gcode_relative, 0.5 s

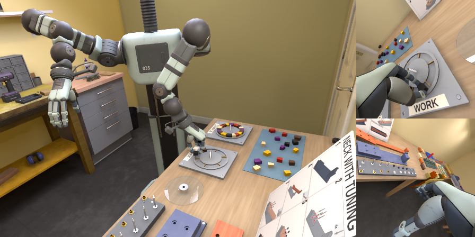R 519 -234 272, 0 0 -100, 100 0 0, 81, tips 13 -10 103, 18 89 104, 3 90 105, -11 90 102. L 421 149 38, -3 -12 -99, -19 -97 12, 6, tips 13 -26 104, 13 -52 105, 5 -38 53, -8 -35 47. Base. Camera 1124 117 526, -90 -3 -43, 1 100 -9

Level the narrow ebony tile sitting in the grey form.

T1 G91 G1 X0.0 Y0.3 Z0.1
T2 G91 G1 X2.2 Y5.8 Z-11.0 A-4.6 B-1.4 C-1.5 S0.0
